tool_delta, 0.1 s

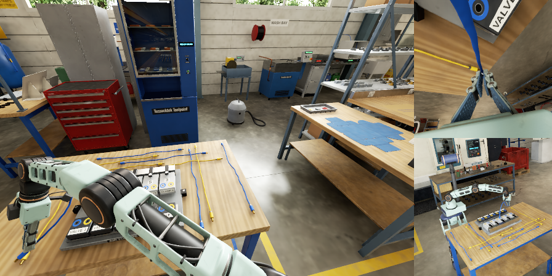R -598 590 246, -29 88 -37, 80 2 -60, 5. Base. Head -12 33. Camera 670, 0 55 83, 100 0 0

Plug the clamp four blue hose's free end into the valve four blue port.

R527527464487509475495 B500500500
